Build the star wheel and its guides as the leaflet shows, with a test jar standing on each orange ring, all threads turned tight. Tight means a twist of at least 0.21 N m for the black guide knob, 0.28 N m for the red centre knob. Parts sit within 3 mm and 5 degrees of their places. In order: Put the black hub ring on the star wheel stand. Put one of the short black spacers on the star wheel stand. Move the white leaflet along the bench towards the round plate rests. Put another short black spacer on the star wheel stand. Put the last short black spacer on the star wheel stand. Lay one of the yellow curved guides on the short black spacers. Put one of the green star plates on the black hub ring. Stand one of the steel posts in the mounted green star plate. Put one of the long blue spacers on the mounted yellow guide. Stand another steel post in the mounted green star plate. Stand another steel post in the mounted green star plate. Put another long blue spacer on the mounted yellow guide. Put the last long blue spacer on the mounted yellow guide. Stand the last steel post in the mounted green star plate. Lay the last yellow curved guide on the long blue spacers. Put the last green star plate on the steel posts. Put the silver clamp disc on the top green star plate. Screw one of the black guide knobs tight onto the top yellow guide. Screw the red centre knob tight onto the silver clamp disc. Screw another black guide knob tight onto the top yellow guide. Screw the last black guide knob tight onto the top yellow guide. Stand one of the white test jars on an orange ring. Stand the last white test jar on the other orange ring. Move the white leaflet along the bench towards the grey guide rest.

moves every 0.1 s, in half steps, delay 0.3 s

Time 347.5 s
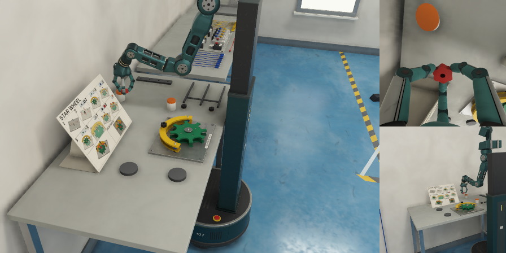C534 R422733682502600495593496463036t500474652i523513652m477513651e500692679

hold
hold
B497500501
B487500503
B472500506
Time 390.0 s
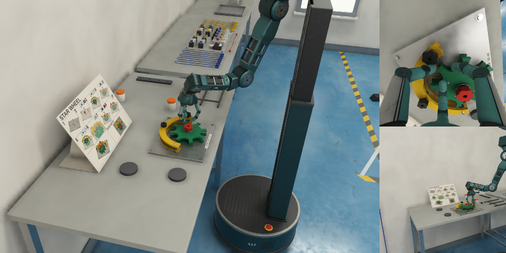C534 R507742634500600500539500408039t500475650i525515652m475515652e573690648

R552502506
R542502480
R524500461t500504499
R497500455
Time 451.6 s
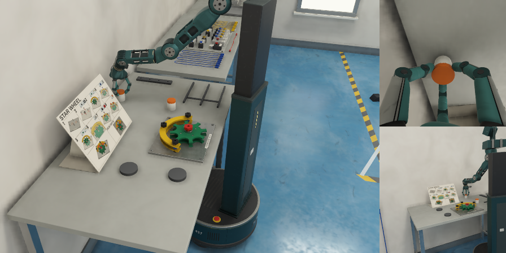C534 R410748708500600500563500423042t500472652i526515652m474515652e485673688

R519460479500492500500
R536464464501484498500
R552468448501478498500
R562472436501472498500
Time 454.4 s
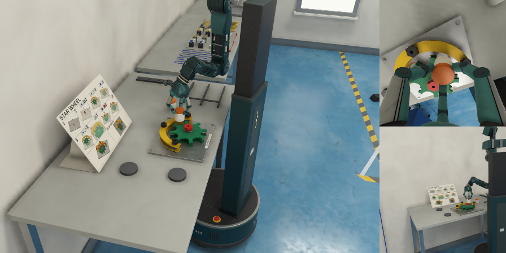C534 R498731631500600500592500539042t500472652i526515652m474515652e549696690

R500500500i484489493
R502508501i484489493
R503520502i484489493
R502526501i484489493
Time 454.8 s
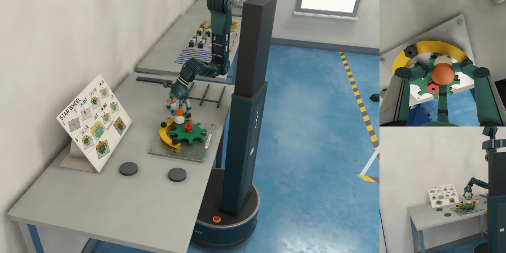C534 R498733631500600500592500539042t500472652i526515652m474515652e549696690

R500530500i484489493
R498534499i484489493
R499538497i485489493
R500534500i485489493
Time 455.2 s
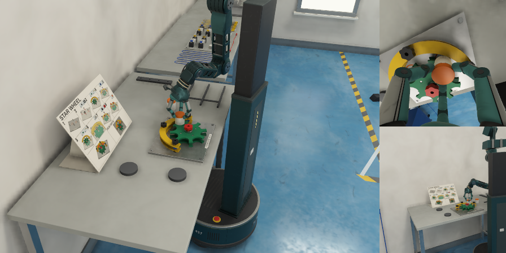C534 R498737631500600500592500539042t500472652i526515652m474515652e550696691

R500524500i484489493
R500512500i485489493
Rt500513495i486490494m514491494
R500504500i486490494m514491494
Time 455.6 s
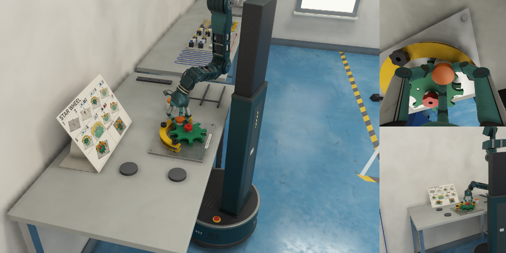C534 R498744631500600500592500539042t500472652i526515652m474515652e550696692

Ri486490493m514491494
Rt500508497i490492496m510494496
Rt500503499i496497499m504498499
Rt500500499i499500500m501500500
Rt500499500i501501500m499501500
Rt500498500i502501500m498501500
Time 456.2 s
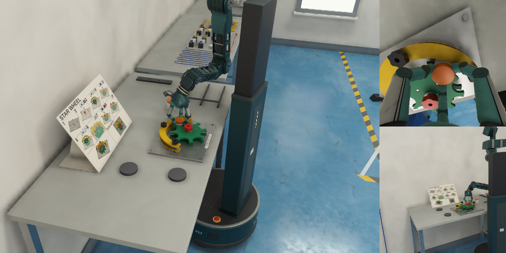C534 R498745631500600499592501539037t500474652i524514652m476514651e551695693

Rt500498500i502501500m498501500
Rt500494500i505503500m496503500
Rt500488501i511506501m489506501
Rt500483501i518510501m481511501
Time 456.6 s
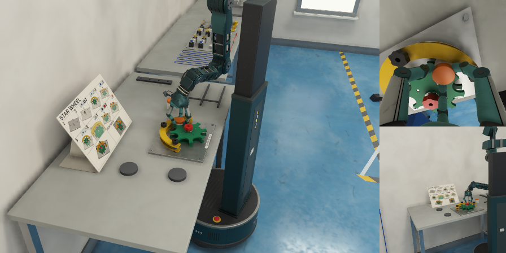C534 R498745631500600499592500539041t500472651i525515652m474515651e551695693

Ri517510501m480512501
Ri510506501m483510500
Rm489507500
hold
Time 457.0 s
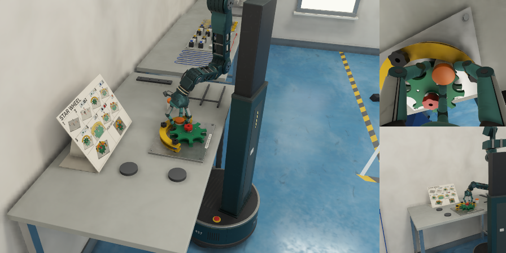C534 R498745631500600499592500539061t500460652i533519652m466519651e551695692

Rm498501500
R500500500i500500501m502499501
R500480500i499499500m505497501
R499456504500502500500m507496501
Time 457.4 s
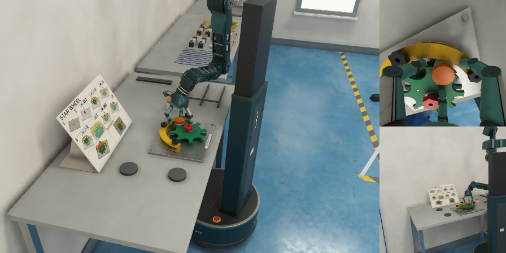C534 R498745631500600500592500539085t500453652i542524652m450529652e550696692

R494448520500514500500m507496500
R488454540500528500500
R486468550500536500500m503498500
R486480553500538500500
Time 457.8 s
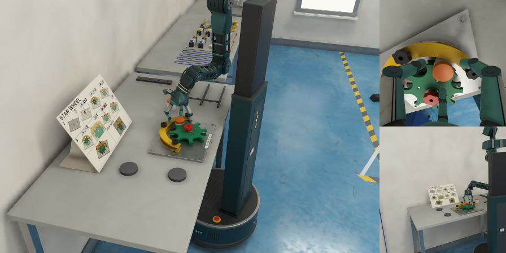C534 R498741631500600500592500539082t500453652i541524652m454527653e550696692

R486488553501538498500
R484490552501538498500
R484492552501538498500
R487494552502538501500
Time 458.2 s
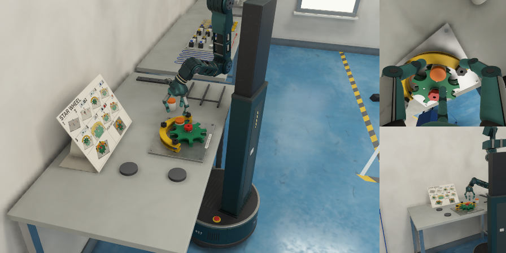C534 R495733641500600499599500516078t500453652i541524652m459524652e552695693

R489494553502538501500
R489494553502536501500
R487496552500536500500
R487498552500538500500
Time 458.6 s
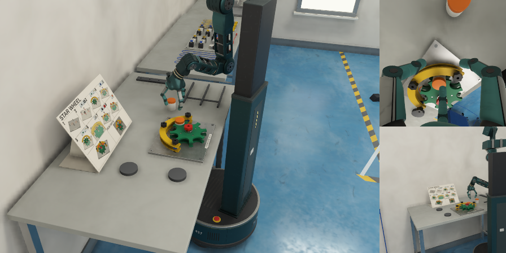C534 R492731652501600499599499489078t500453652i541524652m459524653e555695693

R487498552503538499500
R488496550503538499500
R488498550502538501500
R490500551502538501500
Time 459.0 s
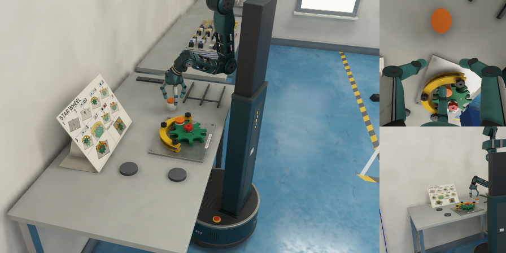C534 R490731663501600499593499462078t500453652i541524652m459524653e558695691

R490502551502536501500
R489506548502536501500
R489512548502536501500
R492518545502534501500
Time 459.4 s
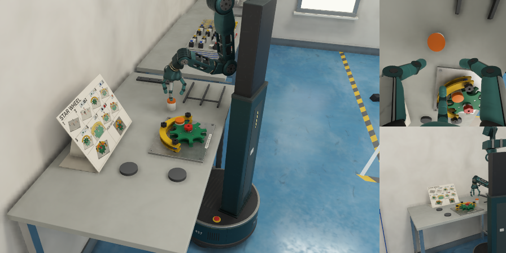C534 R487730673500600499578499438078t500453652i541524652m459524653e558695688

R494528530500524500500
R498532518500514500500
R499524509
R501510503503502499500
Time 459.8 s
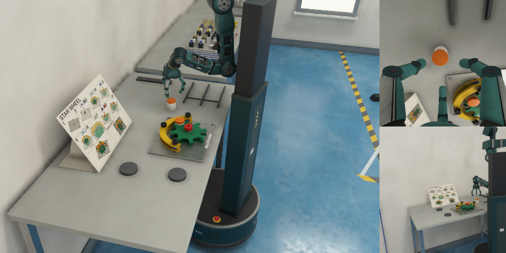C534 R485733683500600500560500420078t500453652i541524652m459524653e557695685

hold
hold
R498516499t500503500i498499500m502499500
R498534499t500505500i496498500m504497500
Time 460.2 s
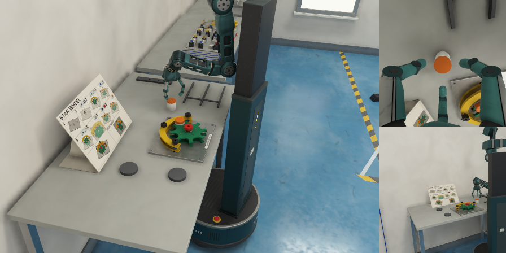C534 R485737686500600500555500416078t500453652i541524652m459524653e558695685

R500538500t500505500
R500532500t500505500i496498500m504497500
R500528500t500505500i496498500m505497500
R500524500t500505500i496498500
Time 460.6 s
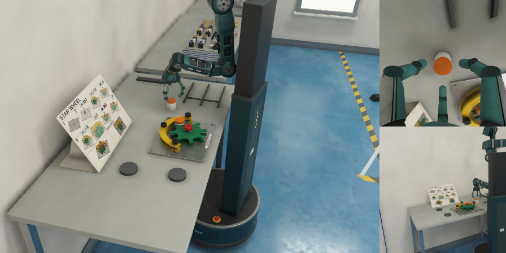C534 R485741686500600501555500416074t500455652i540523652m460523653e558695685

R500514500t500505500i496498500m505497500
Rt500505500i496498500m505497500
Rt500505500i496498500m505497500
R500500500t500505500i496498500m505497500
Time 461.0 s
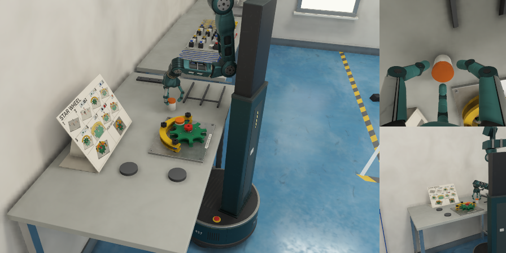C534 R485747686500600500555500416063t500462653i535520652m466520653e559695685

Rt500505500i496498500m505497500
Rt500505500i496498500m505497500
Rt500505500i496498500m505497500
Rt500499500i496498500m500500499
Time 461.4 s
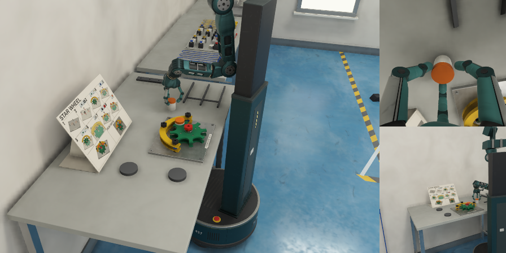C534 R485747686500600500555500416051t500468652i531518652m471517653e559695685

Rt500504499i496498499m505497498
Rt500509496i490494496m512493495
Rt500515494i485491493m518490492
Ri484491493m518490492
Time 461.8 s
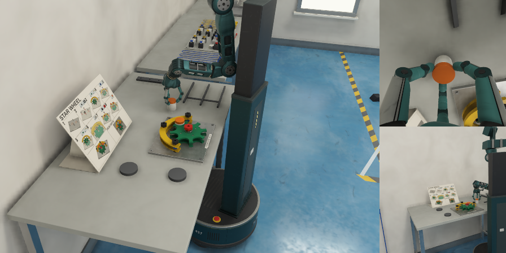C534 R485747686500600500555500416045t500471653i528516653m474515653e559695685

R500496500t500513495
R499480497500498500500
R499460487500494500500m517490493
R499452466498484499500
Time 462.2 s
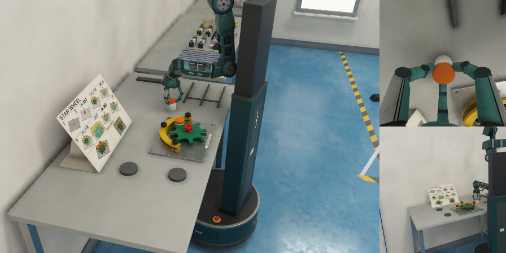C534 R485748686500600500555500416042t500472652i527516652m475514652e559695685

R497452443498474499500
R497460428498466499500
R496468420498464499500
R498474417498464499500
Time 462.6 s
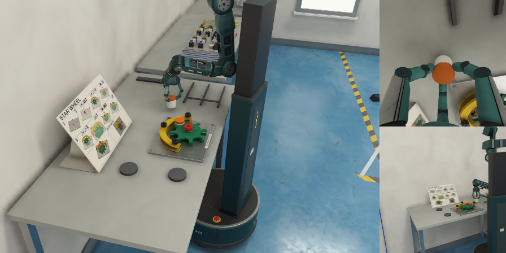C534 R485741682500600500559500419042t500472652i527516652m475514652e558695686

R499476415498464499500
R500478413497464501500
R501478412497462501500
R503480413498462499500
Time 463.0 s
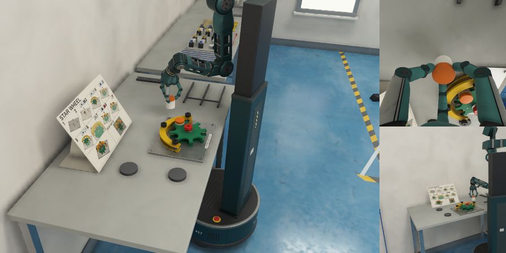C534 R484734666500600500577500437042t500472652i527516652m475514652e552696687

R504480411498464499500
R506482408498464499500
R510482406498462499500
R511484404500462500500
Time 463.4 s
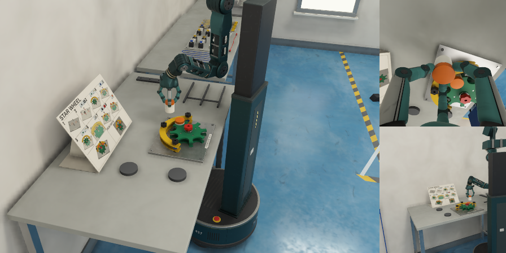C534 R484729648500600500592499460042t500472652i527516652m475514652e545696683

R513488405499464502500
R517490403499464502500
R517496403499464502500
R517508406500466500500
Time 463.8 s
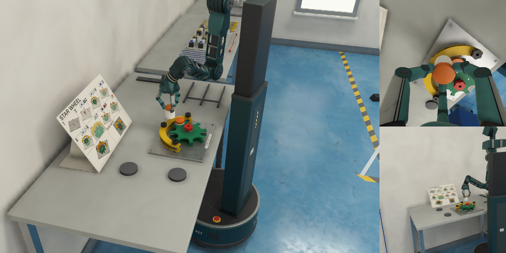C534 R486726628501600500599499486042t500472652i527516652m475514652e538696674

R517520417500470500500
R510534449500480500500
R505540482
R502530501497498501500
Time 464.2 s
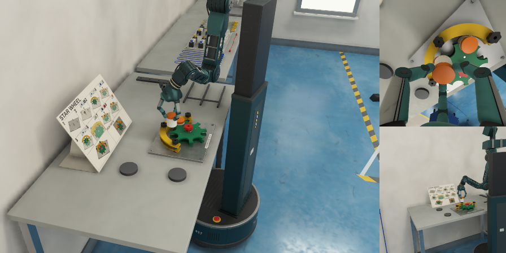C534 R490725608500600501599500512042t500472652i527516652m475514652e534694664

R501510503497500501500
hold
hold
R498510499
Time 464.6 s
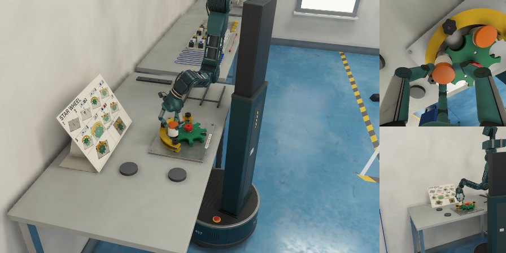C534 R491732601500600501598500521042t500472652i527516652m475514652e535694662

R497520501
R499528502
R501530503
R502534501
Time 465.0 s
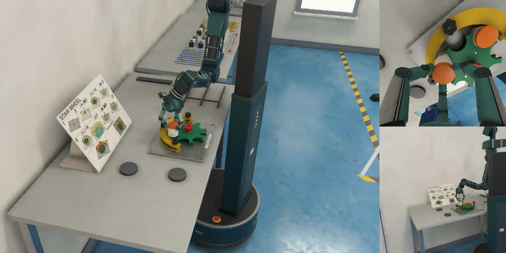C534 R491733601500600500598500521042t500472652i527516652m475514652e535694662

R500538500
R500534500
R500526500
R500514500498500499500
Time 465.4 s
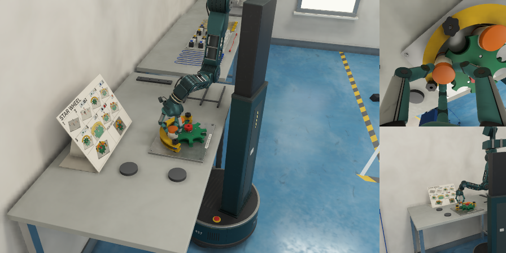C534 R491739601500600500598500521042t500472652i527516652m475514652e535694664

hold
hold
Rm513492494
Rt500507497i490494496m509494496
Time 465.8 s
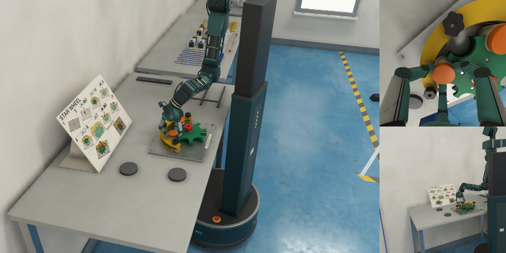C534 R491745601500600500598500521041t500472652i527516652m476514652e536694665

Rt500502499i496498499m503498499
R500500500t500499500i501500500m499500500
Rt500499500m499501500
Rt500499500i501501500m498501500
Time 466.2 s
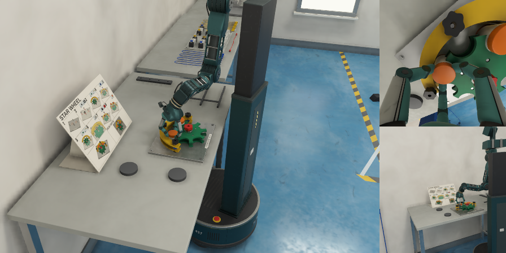C534 R491745601500600500598500521035t500475651i525514651m479512651e536695665

Rt500498500i501501500m498501500
Rt500494500i505503500m494504500
Rt500491501i507504501m491505501
Ri508505501m490506501
Ri508504501m492505501
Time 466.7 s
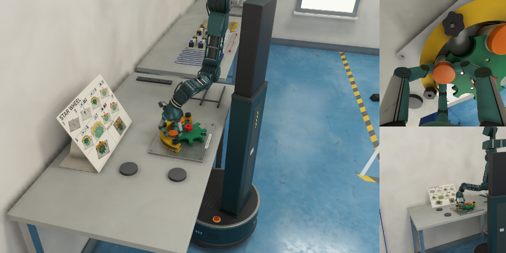C534 R491745601500600500598500521041t500472651i527516651m476514651e536694665

Rt500498501i506504501m494504501
Ri505503501
R500498500
R500480500t500499500i502501501
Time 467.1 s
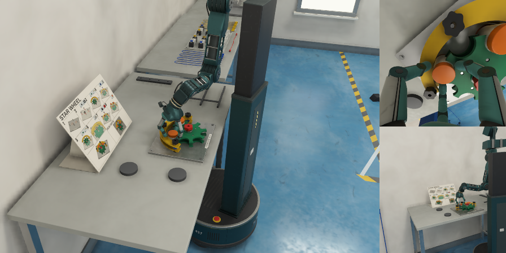C534 R491745601500600500598500521058t500464652i534520652m467519652e535694665

R500460500i500500501m501500501
R500452500i496498500m503498500
R500456500i494497500m504498500
R500472500
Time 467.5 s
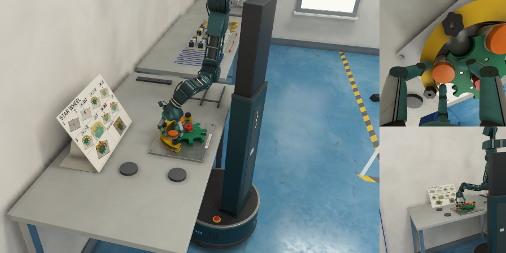C534 R491743601500600500598500521065t500463653i538522653m464521653e535694664

R500490500
hold
hold
B498500500
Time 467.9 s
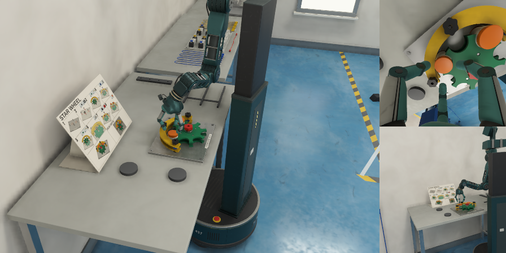C534 R491735601500600500598500521060t500462653i534519653m467519653e535694663

B492500500
B483500499
B473500498
B464500497
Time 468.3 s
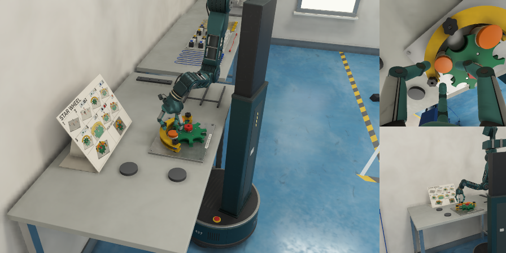C534 R491735601500600500598500521058t500462653i533519653m467519653e535694663

B456500497
B448500497
B442500496
B437500495
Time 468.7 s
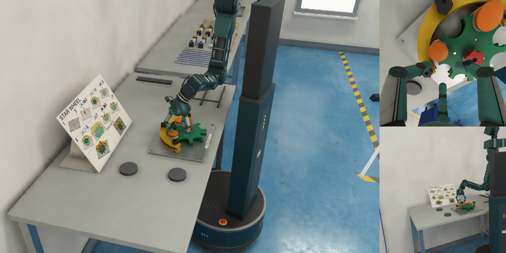C534 R501735595500600500598500520058t500462653i533519653m467519653e544694658

B433500495
B430500495
B428500495
B428501495
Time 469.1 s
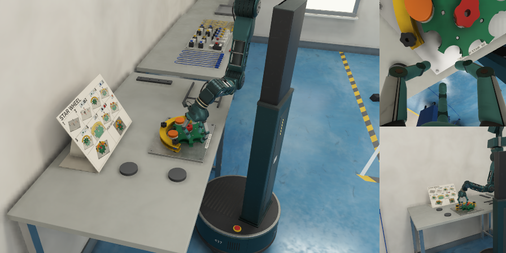C534 R522735584500600500598500519058t500462653i533519653m467519653e564694647

B428501495
B430500497
B434500498
B439500497
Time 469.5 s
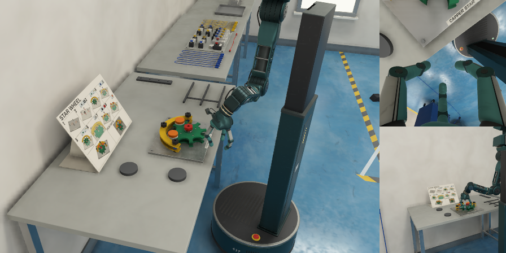C534 R548735570500600500598500517058t500462653i533519653m467519653e590694632

B444500496
B450500497
B458500496
B467500497
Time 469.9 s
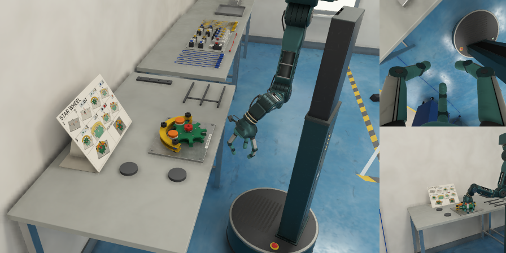C534 R571735556500600500599500517058t500462653i533519653m467519653e614694618

B475500498
B484500499
hold
B499500505
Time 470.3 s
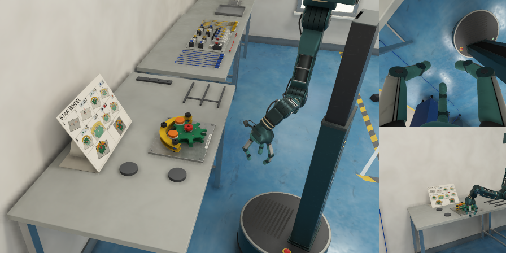C534 R585735548500600500599500516058t500462653i533519653m467519653e630694608

B501500514
B500500524
B500500533
R504500498 B500500542
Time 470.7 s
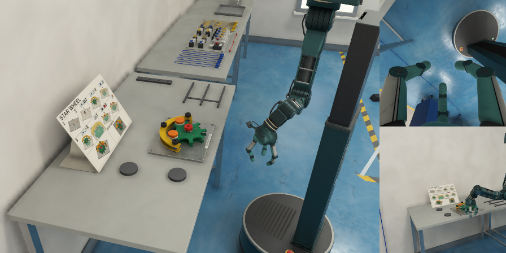C534 R587735546500600500599500516058t500462653i533519653m467519653e633694606

R504500498 B500500550
B500500557
B500500563
B500500570
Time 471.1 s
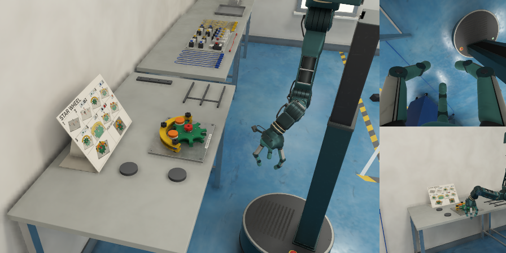C534 R594735539500600500596500526058t500462653i533519653m467519653e634694604

R501500498 B500500575
B500500579
B501500582
B501500584
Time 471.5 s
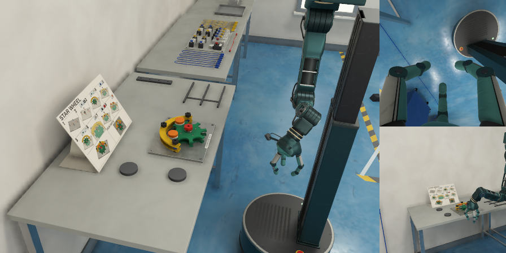C534 R610735528500600500590500544058t500462653i533519653m467519653e636694600

R500498500500498500500 B500500585
B500500585
B500500583
B500500581
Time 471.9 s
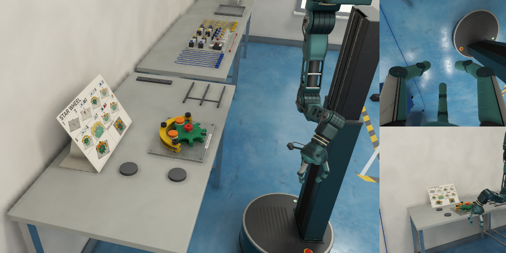C534 R631735519500600500576500564058t500462653i533519653m467519653e640694594

B500500578
R499500502 B500500573
B500500568
B500500561
